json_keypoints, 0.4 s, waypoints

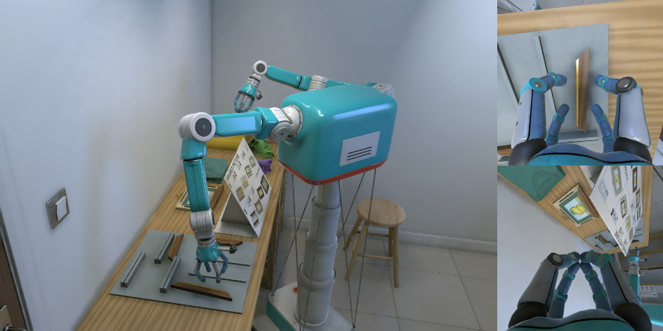R 491 144 397, -13 57 -81, -81 41 41, 5, tips 0 -9 124, 9 0 123, 0 9 123, -9 0 123. L -124 613 93, -13 -11 -98, -99 5 13, 57, tips 0 35 123, 35 0 123, 0 -35 123, -35 0 123. Base. Camera -1107 1143 1079, 74 -49 -46, -54 -84 4
{"right": {"points": [506.3, 75.9, 495.0, 501.2, 139.0, 392.2, 480.6, 149.3, 402.7], "thumb": [0.0, -9.5, 123.6], "index": [9.0, 0.0, 123.0], "middle": [0.0, 9.3, 123.2], "ring": [-9.0, 0.0, 123.0]}, "left": {"points": [-107.7, 626.7, 211.0, -161.5, 615.1, 97.6, -85.5, 611.3, 87.9], "thumb": [0.0, 35.4, 123.2], "index": [34.8, 0.0, 123.1], "middle": [0.0, -34.8, 123.4], "ring": [-35.3, 0.0, 123.0]}, "base": [0.0, 0.0, 0.000]}

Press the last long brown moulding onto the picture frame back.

{"right": {"points": [506.3, 76.0, 494.9, 500.6, 139.2, 392.4, 481.0, 149.1, 402.4], "thumb": [0.0, -9.1, 123.0], "index": [9.2, 0.0, 123.1], "middle": [0.0, 8.7, 122.9], "ring": [-9.2, 0.0, 123.1]}, "left": {"points": [-100.9, 638.4, 209.0, -139.1, 640.5, 89.0, -62.5, 636.4, 89.0], "thumb": [0.0, 35.5, 123.1], "index": [34.2, 0.0, 123.0], "middle": [0.0, -35.0, 123.4], "ring": [-34.7, 0.0, 123.0]}, "base": [-0.1, 0.1, 0.000]}
